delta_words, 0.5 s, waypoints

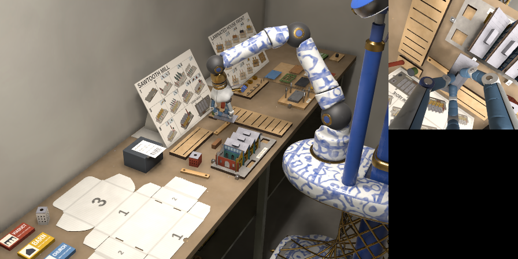R 120 1058 1823, 18 96 20, -50 27 -82, 17, tips 0 -4 144, 21 11 146, -19 11 146. Base. Camera 1180, -1 53 85, 100 1 0

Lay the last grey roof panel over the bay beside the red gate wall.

R right 4 down 4 near 150 tipaway 5 cw 1 tipright 5 close 15t500504498i485496493m515496494 B500500500
